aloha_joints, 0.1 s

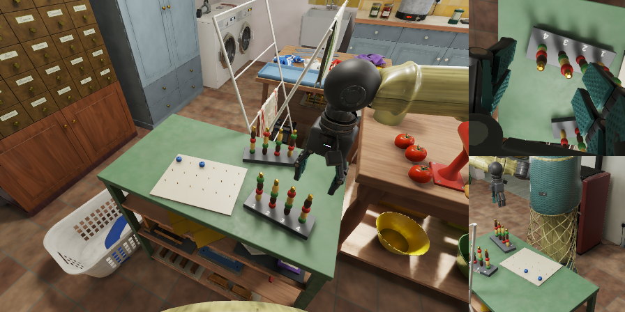R joints 123 59 73 135 110 86 -74, 498 -198 278, 0 0 -100, 54 84 0, 70. Torso joints 626. Base. Head 0 43. Camera 133 -1 680, 74 0 -68, 0 -100 0
[2.145, 1.025, 1.270, 2.362, 1.915, 1.505, -1.294, 0.62, 0.626, 0.000, 0.000, 0.000, 0.001, 0.743]

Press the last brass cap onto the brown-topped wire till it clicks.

done
